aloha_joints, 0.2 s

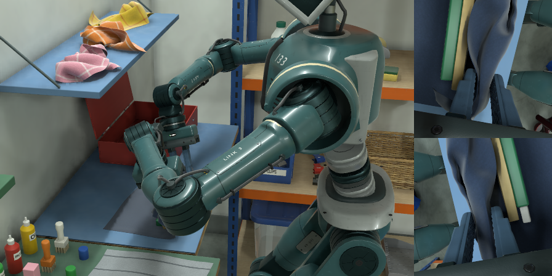R joints 72 32 -90 103 -86 73 -20, 365 -33 73, -27 30 -91, 96 1 -28, 21. L joints 60 43 -75 109 -91 82 -25, 362 101 73, -25 -31 -92, -96 -1 26, 19. Torso joints 384. Base. Camera 58 1268 799, 17 -89 -42, -98 -19 0
[1.049, 0.747, -1.306, 1.903, -1.584, 1.427, -0.443, 0.17, 1.262, 0.552, -1.564, 1.803, -1.494, 1.275, -0.343, 0.19, 0.384, 0.000, 0.000, 0.000]

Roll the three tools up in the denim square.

[1.030, 0.803, -1.322, 2.060, -1.711, 1.369, -0.361, 0.08, 1.268, 0.595, -1.594, 1.959, -1.637, 1.220, -0.229, 0.11, 0.384, 0.000, 0.000, 0.000]
